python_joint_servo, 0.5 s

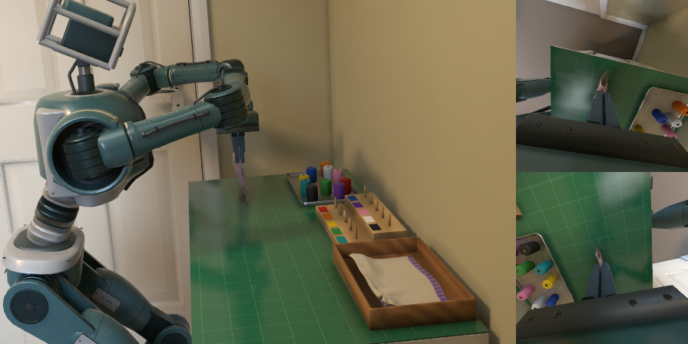R joints 102 -10 -88 75 -79 93 -3, 385 143 124, 0 0 -100, -100 2 0, 2. L joints 125 73 -115 112 103 -95 -54, 391 355 123, 0 0 -100, 100 -2 0, 2. Torso joints 253. Base. Camera 264 -1762 582, 8 96 -25, 99 -10 -6
right.servo_j([1.783, -0.176, -1.531, 1.317, -1.371, 1.622, -0.049])
right.gripper.move(0.002)
left.servo_j([2.185, 1.281, -2.004, 1.961, 1.789, -1.652, -0.935])
left.gripper.move(0.002)
torso.move(0.253)
base.move(0.000, 0.000, 0.000)

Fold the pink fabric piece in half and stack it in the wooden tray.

right.servo_j([1.833, -0.049, -1.492, 1.436, -1.348, 1.664, -0.047])
right.gripper.move(0.000)
left.servo_j([2.236, 1.169, -1.982, 1.967, 1.865, -1.650, -0.827])
left.gripper.move(0.000)
